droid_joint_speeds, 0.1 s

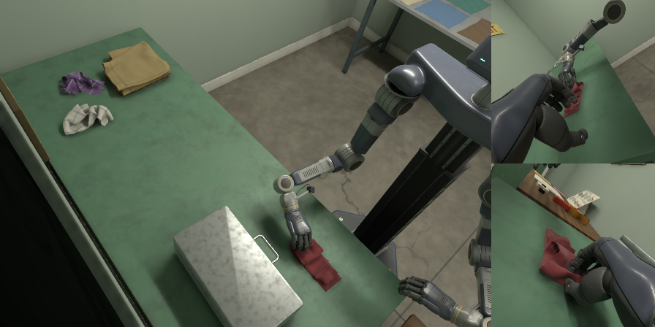R joints 5 19 2 64 65 -83 -95, 484 -58 819, 10 46 -88, 19 86 47, 6, tips 16 40 122, 21 60 125, 4 61 124, -13 57 122, -28 59 110. L joints 97 26 -64 89 90 -111 -89, 330 275 923, 10 -46 -88, -18 86 -47, 45, tips 15 -17 124, 21 -77 125, 4 -77 125, -13 -77 121, -28 -79 109. Torso joints 637. Base. Camera 1059 201 2041, -39 -45 -80, -83 55 10

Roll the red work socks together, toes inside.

[-0.09, 0.06, -0.21, 0.45, -0.61, -0.03, 0.63, 1.00, 0.000, 0.000, 0.000, 0.000, 0.000, 0.000, 0.000, 0.000, 0.000, 0.000, 0.000, 0.000, 0.000, 0.000, 0.000, 0.00, 0.00, 0.00, 0.00, 0.00, 0.00, 0.00, 0.53, 0.000, 0.000, 0.000, 0.000, 0.000, 0.000, 0.000, 0.000, 0.000, 0.000, 0.000, 0.000, 0.000, 0.000, 0.000, 0.000, 0.000, 0.000, 0.00]
